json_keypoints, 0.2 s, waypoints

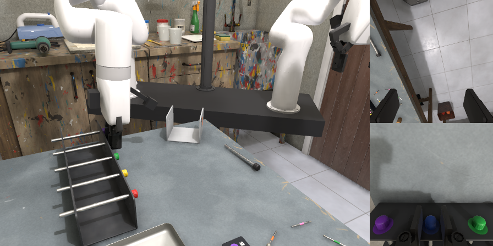R 579 -137 67, 7 -8 -99, 78 63 1, 27. L 449 406 247, 0 0 -100, -40 92 0, 89. Camera 1121 154 389, -88 -18 -43, -21 98 1
{"right": {"points": [569.6, -126.7, 186.7, 560.1, -151.7, 67.3, 597.0, -122.0, 67.6]}, "left": {"points": [449.1, 406.7, 366.6, 427.2, 456.3, 246.5, 471.0, 356.5, 246.8]}}

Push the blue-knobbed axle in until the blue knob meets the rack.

{"right": {"points": [570.3, -129.3, 186.2, 560.7, -154.8, 67.0, 597.8, -125.0, 67.1]}, "left": {"points": [449.0, 406.7, 366.7, 427.1, 456.3, 246.6, 470.9, 356.5, 246.8]}}
